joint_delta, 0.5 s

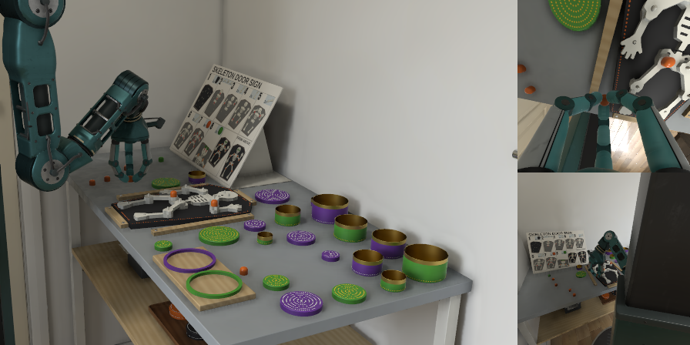R joints -49 -5 136 36 -105 137, 202 237 67, 0 1 -100, 34 -94 -1, 9, tips 0 -11 152, 12 7 152, -12 7 152. Torso joints 641. Base. Camera 658 -1321 593, -9 95 -30, 99 10 4

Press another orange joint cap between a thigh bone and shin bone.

R625493490482524499491t500518490i477486484m523486484
